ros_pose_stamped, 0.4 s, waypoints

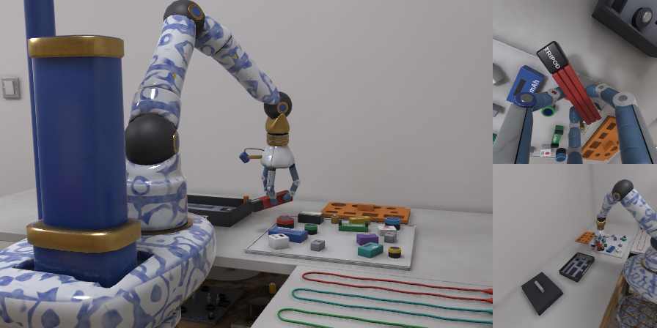R 490 -142 96, 11 3 -99, 99 -10 11, 34, tips 0 -24 146, 24 13 147, -20 11 145. Base. Camera -862 -522 401, 93 32 -15, 33 -94 -1
pose: {position: {x: 0.4899, y: -0.1416, z: 0.0960}, orientation: {x: 0.740, y: 0.670, z: 0.054, w: 0.026}}
gripper: {position: 0.0337}
thumb: {thumb_x: 0.0000, thumb_y: -0.0237, thumb_z: 0.1458}
index: {index_x: 0.0244, index_y: 0.0134, index_z: 0.1467}
middle: {middle_x: -0.0202, middle_y: 0.0113, middle_z: 0.1452}
base: {forward: 0.0000, left: 0.0000, turn_left: 0.000}

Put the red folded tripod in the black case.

pose: {position: {x: 0.5286, y: -0.0511, z: 0.0945}, orientation: {x: 0.829, y: 0.553, z: 0.077, w: 0.037}}
gripper: {position: 0.0186}
thumb: {thumb_x: 0.0000, thumb_y: -0.0193, thumb_z: 0.1437}
index: {index_x: 0.0142, index_y: 0.0084, index_z: 0.1427}
middle: {middle_x: -0.0153, middle_y: 0.0090, middle_z: 0.1432}
base: {forward: 0.0002, left: -0.0001, turn_left: 0.000}
